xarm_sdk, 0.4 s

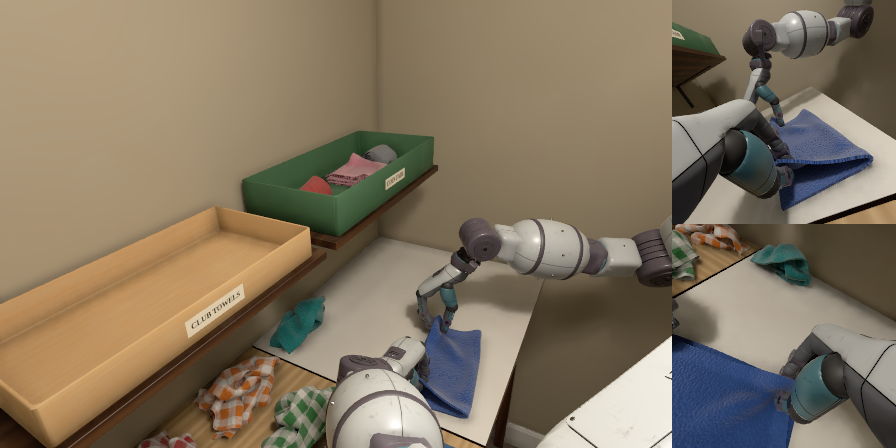R 568 -84 810, -24 12 -96, 96 18 -21, 0, tips 22 49 152, 30 69 154, 6 70 153. L 522 123 815, -4 -43 -90, -18 89 -42, 0, tips 22 -50 152, 30 -70 155, 6 -67 153. Base. Camera 200 773 1518, 57 -71 -41, -79 -61 -5
right.set_servo_cartesian([568.3, -83.8, 809.9, -167.6, -9.2, 98.3])
right.set_gripper_position(2)
right.move_thumb(21.8, 48.9, 151.7)
right.move_index(30.0, 69.4, 153.5)
right.move_middle(5.8, 69.7, 153.2)
left.set_servo_cartesian([521.6, 123.5, 815.5, -155.2, -6.3, -171.6])
left.set_gripper_position(0)
left.move_thumb(22.0, -49.8, 151.9)
left.move_index(30.1, -69.8, 154.7)
left.move_middle(6.0, -67.3, 152.8)
base.move(0.0, 0.0, 0.0)

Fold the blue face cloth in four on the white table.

right.set_servo_cartesian([570.2, -83.2, 809.6, -167.6, -9.2, 98.3])
right.set_gripper_position(0)
right.move_thumb(21.8, 50.9, 151.7)
right.move_index(30.0, 67.4, 153.5)
right.move_middle(5.8, 70.7, 154.2)
left.set_servo_cartesian([521.1, 124.9, 814.6, -155.2, -6.3, -171.6])
left.move_thumb(22.6, -49.6, 152.0)
left.move_index(29.6, -66.9, 153.7)
left.move_middle(6.0, -70.3, 153.8)
base.move(0.1, 0.0, 0.0)
